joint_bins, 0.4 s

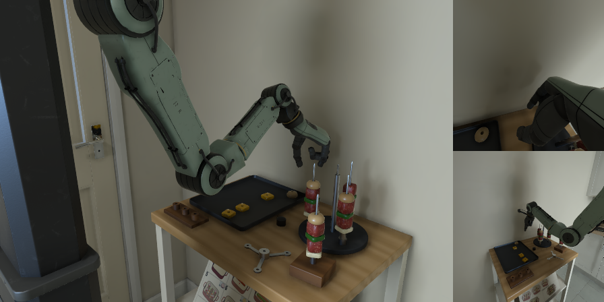R joints -7 21 97 -22 -86 50, 711 26 168, 14 15 -98, 72 -69 0, 29, tips 19 23 149, 19 89 150, 8 53 89, -14 48 79. Torso joints 791. Base. Camera -253 -614 584, 65 69 -32, 73 -69 -1

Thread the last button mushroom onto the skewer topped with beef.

96 150 60 87 128 219 63 128 128 128 128 128 128 128 128 128 128 128 128 128 128 128 128
